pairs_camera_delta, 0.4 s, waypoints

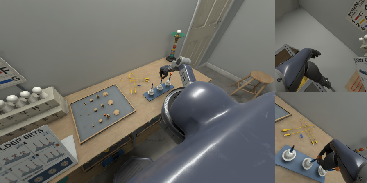R 208 -121 821, -2 63 78, -50 -68 54, 0, tips 15 35 124, 16 56 125, 7 45 63, -10 43 56, -22 42 50. L -585 305 166, -75 59 31, 64 52 57, 96, tips 15 12 123, 21 -106 124, 4 -106 125, -13 -107 122, -28 -104 102. Base. Head -43 49. Camera 718, 0 -65 -76

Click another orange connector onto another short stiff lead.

R: position x=+2 y=+1 z=+0 rotation rx=-0.1 ry=+0.1 rz=+0.0 grip=+1 thumb thumb_x=+1 thumb_y=+8 thumb_z=-2 index index_x=+1 index_y=-8 index_z=-2 middle middle_x=+0 middle_y=+0 middle_z=+0 ring ring_x=+0 ring_y=+0 ring_z=+0 little little_x=+1 little_y=-1 little_z=+1 | L: position x=+0 y=+0 z=+0 rotation rx=+0.0 ry=+0.1 rz=+0.0 | base forward=+0 left=+0 turn_left=+0.0 | head pan=-0.1 tilt=+0.0
